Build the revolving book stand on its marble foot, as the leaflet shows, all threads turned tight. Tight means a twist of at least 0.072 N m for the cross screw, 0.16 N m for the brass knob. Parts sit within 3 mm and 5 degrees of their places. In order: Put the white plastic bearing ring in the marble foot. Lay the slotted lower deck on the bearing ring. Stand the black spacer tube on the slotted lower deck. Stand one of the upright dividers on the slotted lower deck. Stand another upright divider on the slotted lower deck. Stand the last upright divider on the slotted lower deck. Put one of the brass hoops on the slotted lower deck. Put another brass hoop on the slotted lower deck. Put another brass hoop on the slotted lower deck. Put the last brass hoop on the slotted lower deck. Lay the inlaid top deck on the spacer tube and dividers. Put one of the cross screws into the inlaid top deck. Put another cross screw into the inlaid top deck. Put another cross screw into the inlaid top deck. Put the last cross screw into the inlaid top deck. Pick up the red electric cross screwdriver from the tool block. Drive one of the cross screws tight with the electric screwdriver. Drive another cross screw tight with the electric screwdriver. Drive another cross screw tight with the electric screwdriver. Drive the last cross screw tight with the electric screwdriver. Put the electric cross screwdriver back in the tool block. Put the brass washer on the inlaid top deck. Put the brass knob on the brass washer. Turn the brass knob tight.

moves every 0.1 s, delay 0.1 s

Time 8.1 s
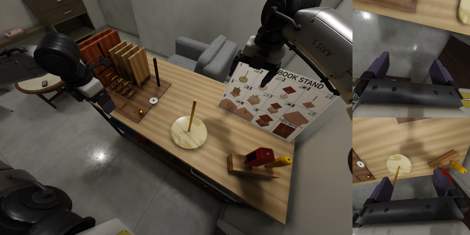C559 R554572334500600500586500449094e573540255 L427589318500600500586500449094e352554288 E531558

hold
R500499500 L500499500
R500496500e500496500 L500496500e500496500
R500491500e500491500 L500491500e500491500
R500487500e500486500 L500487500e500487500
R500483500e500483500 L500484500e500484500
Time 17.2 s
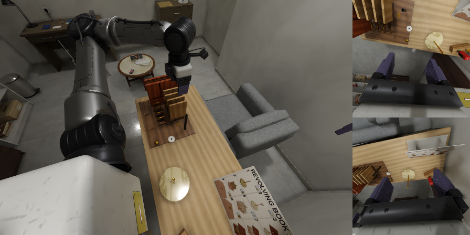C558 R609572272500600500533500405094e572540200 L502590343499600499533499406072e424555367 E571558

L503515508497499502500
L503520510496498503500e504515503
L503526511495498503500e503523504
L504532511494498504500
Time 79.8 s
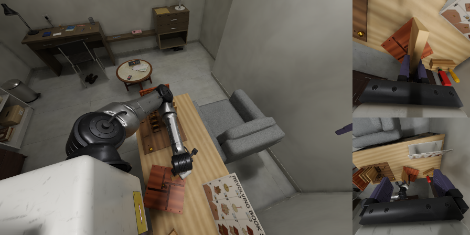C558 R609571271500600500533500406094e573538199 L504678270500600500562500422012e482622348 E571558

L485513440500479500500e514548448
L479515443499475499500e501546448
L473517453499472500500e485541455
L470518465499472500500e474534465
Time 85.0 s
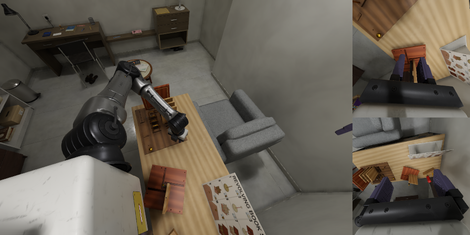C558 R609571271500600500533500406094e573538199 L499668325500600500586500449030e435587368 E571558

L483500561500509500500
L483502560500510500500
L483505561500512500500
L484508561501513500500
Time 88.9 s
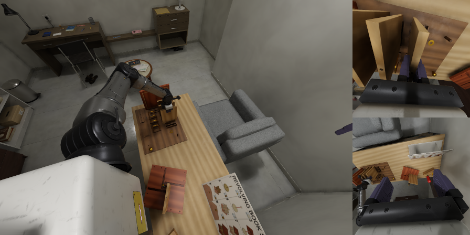C558 R609571271500600500533500406094e573538199 L482703394500600500534500406012e437595366 E571558

L500458500499504500500
L499452495500508500500
L499451482500514500500
L497454468499519500500
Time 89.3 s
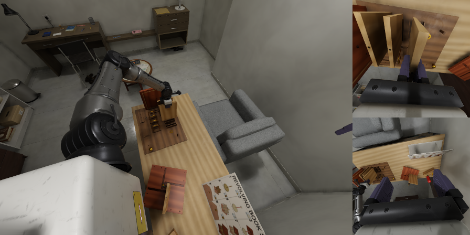C558 R609571271500600500533500406094e573538199 L481684391500600500522500403012e429579368 E571558

L496468453499518500500
L494483443500514500500
L491494437499511500500
L488498437499509500500
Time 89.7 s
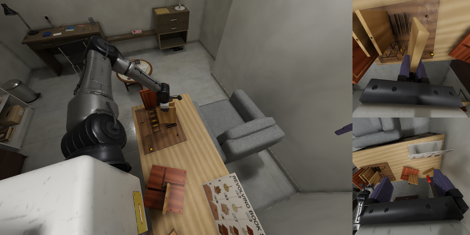C558 R609571271500600500533500406094e573538199 L479675368500600500500500400012e423569367 E571558

L483502438499508500500
L479504439499507500500
L475506442499506500500
L471509444499505500500
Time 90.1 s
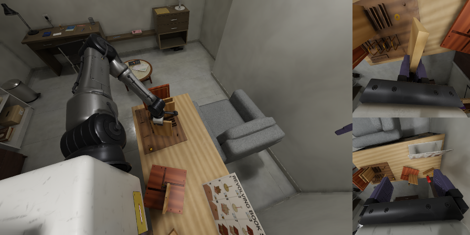C558 R609571271500600500533500406094e573538199 L470676342500600500489500401012e422569367 E571558

L467512447499503500500
L464514449499502501500
L462515452
L462515452500501500500
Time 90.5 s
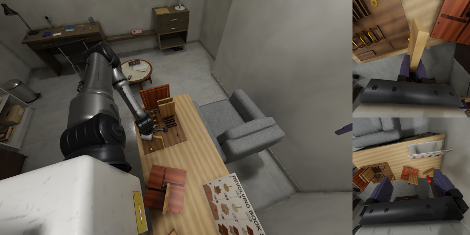C558 R609571271500600500533500406094e573538199 L455682320500600500486500401012e423577366 E571558

L467515449
L474514445e505551490
L484512441e508559486
L494509439e509564479
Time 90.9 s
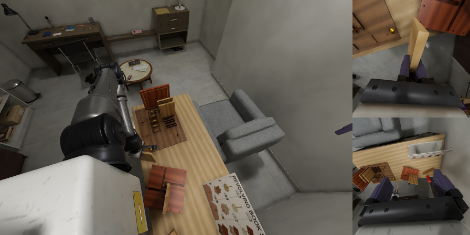C558 R609571271500600500533500406094e573538199 L443688296500600501485501401012e425599362 E571558

L506505438e511567472
L516502440e515566466
L526500443499500500500e521563462
L532500448e525556459
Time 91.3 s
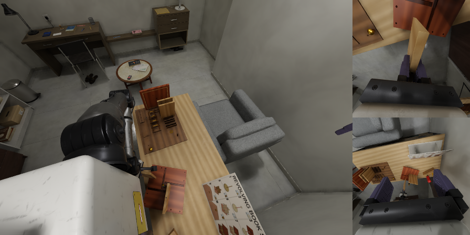C558 R609571271500600500533500406094e573538199 L449690270500600500485500401012e432627348 E571558

L534502459e526544464
L532503471e525531472
L527505485e520517483
L520505494
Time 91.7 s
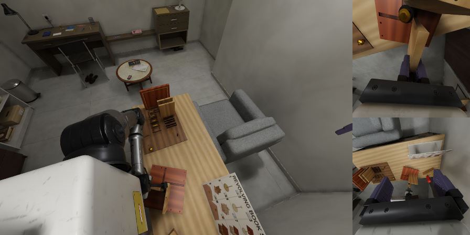C558 R609571271500600500533500406094e573538200 L463691256500600500485500401012e442642335 E571558

L510503499
L503501500
hold
hold
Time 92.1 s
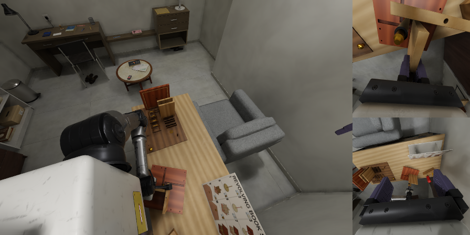C558 R609571271500600500533500406094e573538199 L466693256500600500485500401012e444643335 E571558

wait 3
L500500500
L500503500
L500505501
L500505501
L500505501
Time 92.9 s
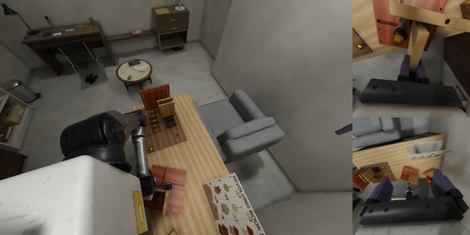C558 R609571271500600500533500406094e573538199 L466694256500600500485500401012e443643335 E571558

L500505500
L500505500
L500506500
L500506500
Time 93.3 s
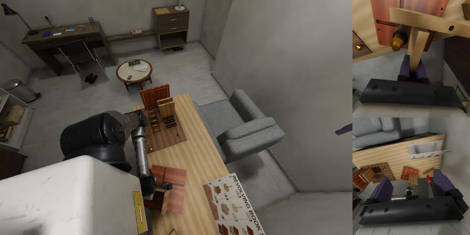C558 R609571271500600500533500406094e573538199 L466696256500600499485499401012e443643335 E571558

L500505500
hold
hold
L500499500
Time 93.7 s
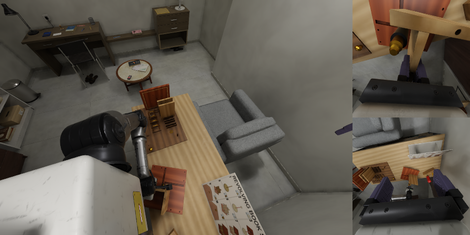C558 R609571271500600500533500406094e573538199 L466698256500600500485500401012e443643334 E571558

hold
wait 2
L500499500
hold
hold
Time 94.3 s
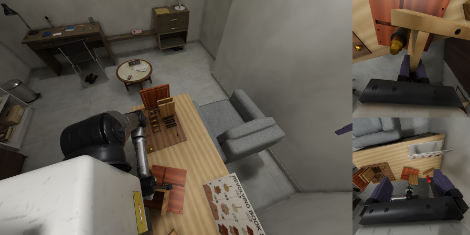C558 R609571271500600500533500406094e573538199 L466697256500600500485500401012e443643334 E571558

hold
L500501500500500500510
L500501500500500500506
hold
hold
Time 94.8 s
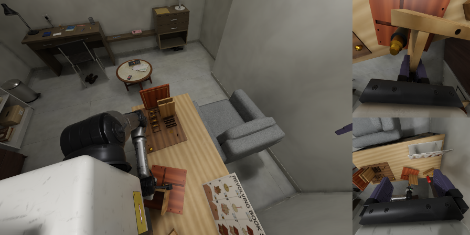C558 R609571271500600500533500406094e573538199 L466697256500600500485500401019e443643334 E571558

hold
hold
hold
hold
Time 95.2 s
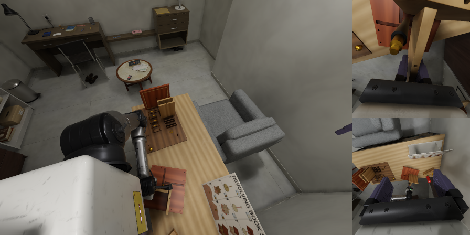C558 R609571271500600500533500406094e573538199 L466697256500600500485500401018e443643334 E571558

hold
L500500500500500500482
hold
hold
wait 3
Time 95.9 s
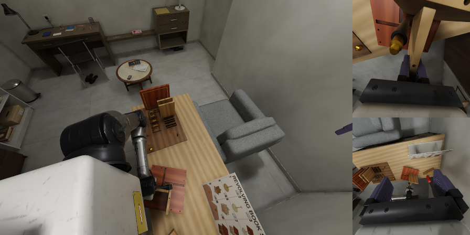C558 R609571271500600500533500406094e573538199 L466697256500600500485500401012e443643334 E571558

hold
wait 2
L500501500500500499500
L499502500500500498500
L498503501500500497500
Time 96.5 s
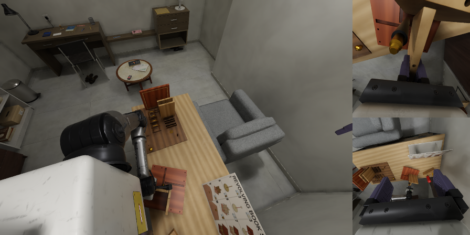C558 R609571271500600500533500406094e573538199 L465697256501600500485500401012e443643334 E571558

L497504501500500496500
L496505501499500496500
L502500500500500501500
hold
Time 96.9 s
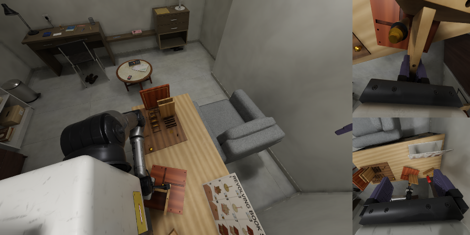C558 R609571271500600500533500406094e573538199 L464698256503600499485500401012e441642335 E571558

hold
hold
hold
L500500500
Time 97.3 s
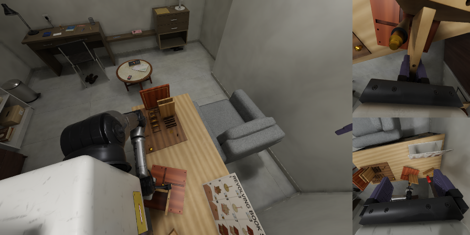C558 R609571271500600500533500406094e573538199 L465697256502600499485500401012e442643335 E571558

hold
L500498500
L500496500
L502496500500500499500
L502497500500500498500
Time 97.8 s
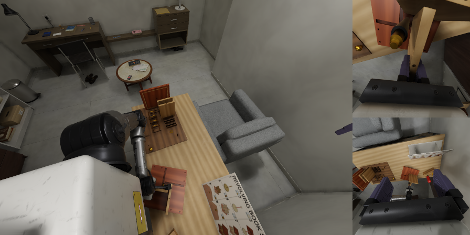C558 R609571271500600500533500406094e573538199 L465697256502600499485500401012e442642335 E571558

hold
L501499500
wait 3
L501500500
L499502500500500498500
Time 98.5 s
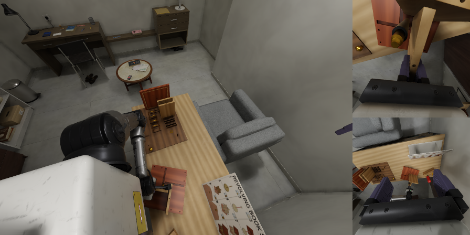C558 R609571271500600500533500406094e573538199 L465696256503600499485500401012e442642335 E571558

L498504501499500497500
L497504501499500497500
L497504501500500497500
L497503500500500497500
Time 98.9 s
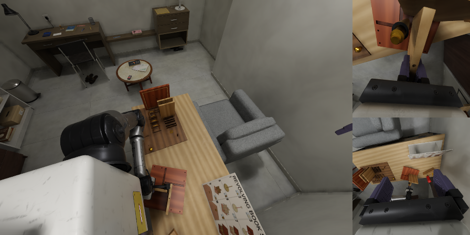C558 R609571271500600500533500406094e573538199 L464698256506600499485500401012e440642335 E571558

L497502500500500497500
L497502501499500498500
L498501501
L499500500500500499500
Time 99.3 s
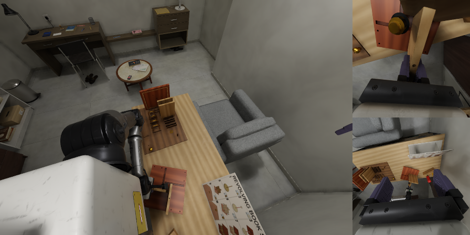C558 R609571271500600500533500406094e573538199 L463699257510600498485499401012e438641336 E571558

hold
hold
hold
L500500500500500500510
L500500500500500500506
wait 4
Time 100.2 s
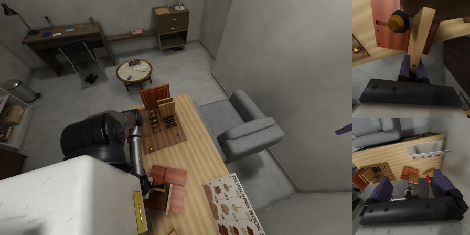C558 R609571271500600500533500406094e573538199 L463699257510599498485500401012e438641336 E571558

hold
hold
hold
hold
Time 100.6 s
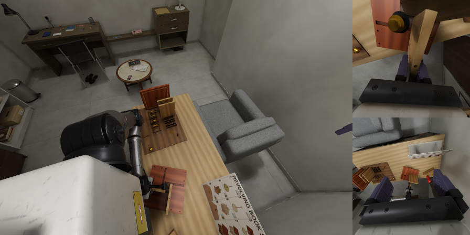C558 R609571271500600500533500406094e573538199 L463699257510600498485500401018e438641336 E571558

hold
hold
L500487500
L501474499500501500528
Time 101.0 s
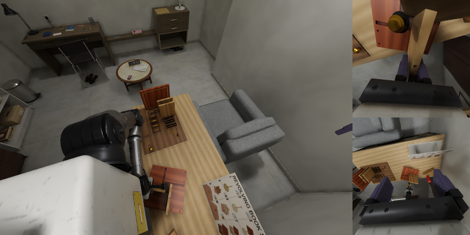C558 R609571271500600500533500406094e573538199 L463698257510600498485500401018e438641336 E571558

L503470496501505500500e508502500
L506472491501511500500
L512481482502519501500
L516491475503525502500
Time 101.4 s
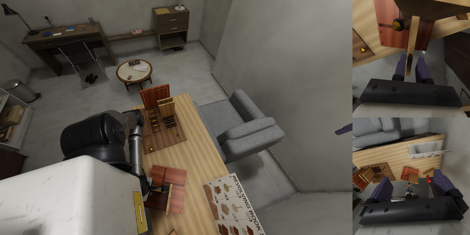C558 R609571271500600500533500406094e573538199 L464686254509600498473501404034e444644333 E571558

L520498471503528501500
L520499472502528501500e544515473
L519498475502528502500
L519495477502528502500
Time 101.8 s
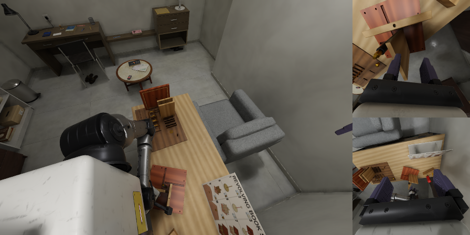C558 R609571271500600500533500406094e573538199 L473685242507600499436503423046e462651322 E571558

L518492481502528502500
L518489486502528501500
L516484497502528501500
L514481506501528502500e537485505
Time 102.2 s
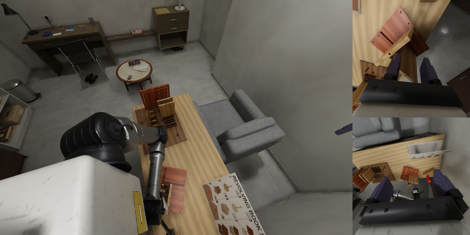C558 R609571271500600500533500406094e573538199 L481681235504600500410504457046e479650315 E571558

L510487512501528502500
L507496513501527502500
L503507511501523502500
L502515508500519501500
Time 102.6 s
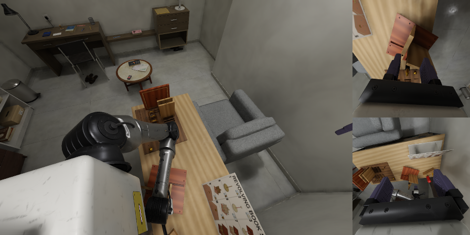C558 R609571271500600500533500406094e573538199 L484677240501600500400501497046e490643321 E571558

L501518504500513501500
L500517502500508501500
L500510501500504500500
hold
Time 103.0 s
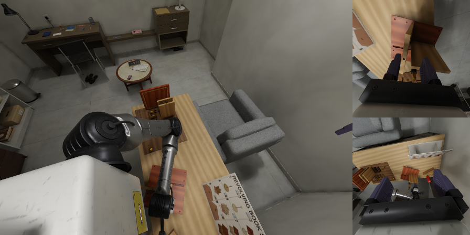C558 R609571271500600500533500406094e573538199 L485684241500600500401500515046e491641323 E571558

L500500500
hold
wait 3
L500508500
L500517499
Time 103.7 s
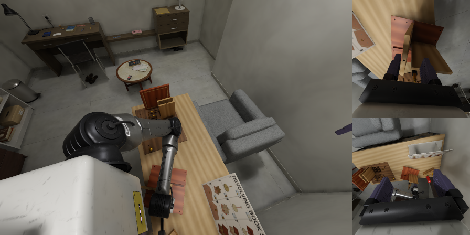C558 R609571271500600500533500406094e573538199 L485684241500600500401500515046e491641323 E571558

L500522499
L500522499
L500519500
L500514500
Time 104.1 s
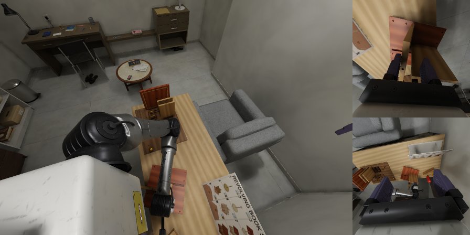C558 R609571271500600500533500406094e573538199 L485694241500600500401500515046e488643322 E571558

L501508500
hold
hold
L500499500500500501497
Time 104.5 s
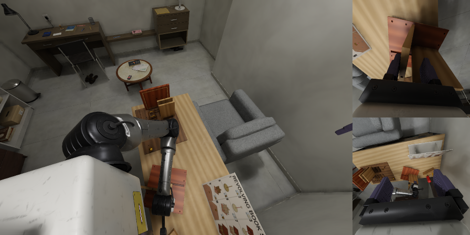C558 R609571271500600500533500406094e573538199 L485697241500600500401500515046e488643322 E571558

hold
L500500500
hold
L500500500500500500497
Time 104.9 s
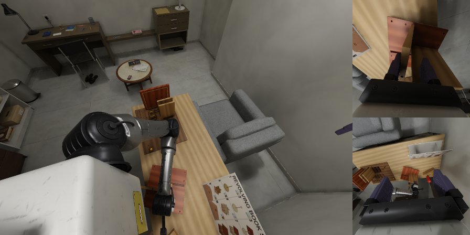C558 R609571271500600500533500406094e573538199 L485696241499600500401499515043e488643322 E571558

hold
L500500500500500500497
hold
L500500500500500500497
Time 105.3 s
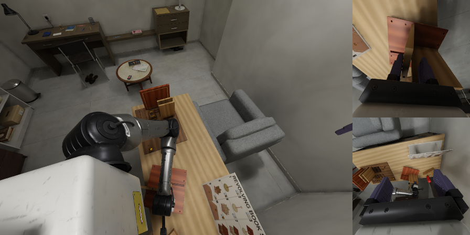C558 R609571271500600500533500406094e573538199 L485696241499600500401499515037e488643322 E571558

hold
L500500500500500500497
hold
L500500500500500499497
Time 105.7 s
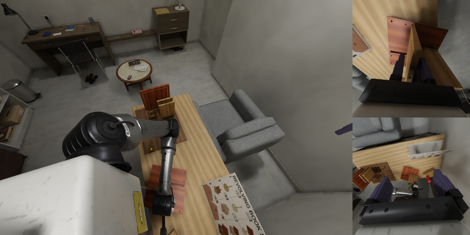C558 R609571271500600500533500406094e573538199 L485696241499600500401499515031e488643322 E571558

hold
L499500500500500500497
hold
L500500500500500500497
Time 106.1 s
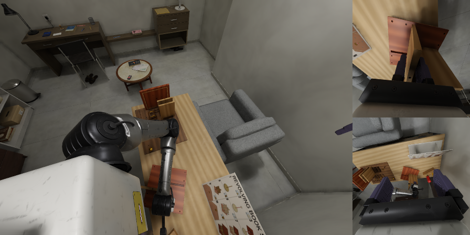C558 R609571271500600500533500406094e573538199 L485696241500600500401500515025e488643322 E571558

hold
L500500500500500500497
hold
L500500500500500500497
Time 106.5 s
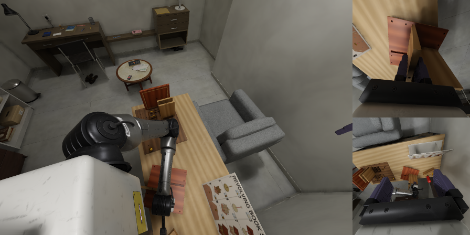C558 R609571271500600500533500406094e573538199 L485696241500600500401500515019e488643322 E571558

hold
L500500500500500500497
hold
L500500500500500500497
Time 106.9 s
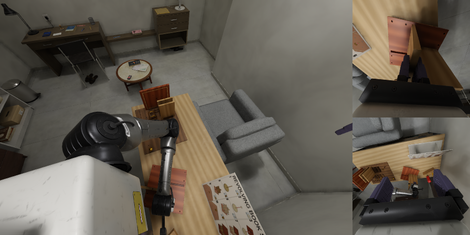C558 R609571271500600500533500406094e573538199 L485696241500600500401500515012e488643322 E571558

hold
hold
hold
L500500500500500500506
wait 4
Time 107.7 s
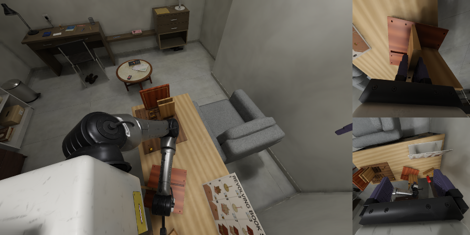C558 R609571271500600500533500406094e573538199 L485696241500600500401500515018e488643322 E571558

hold
hold
hold
hold
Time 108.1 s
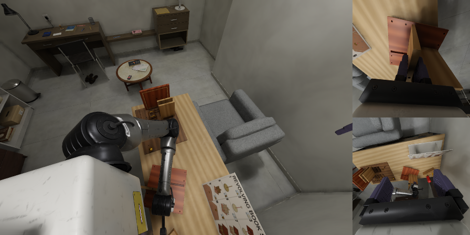C558 R609571271500600500533500406094e573538199 L485697241500600500401500515018e488643322 E571558

L500487500
L501474500500500500512
L503467503500496500500e508494503
L505465508500490500500e504493508
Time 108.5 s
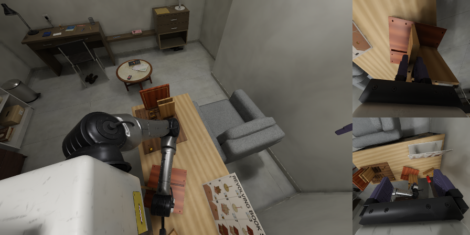C558 R609571271500600500533500406094e573538199 L485689241500600500401500514018e490641323 E571558

L510470524500481500500e492488523
L517479539500473501500
L522489552501470501500
L524495557501470500500
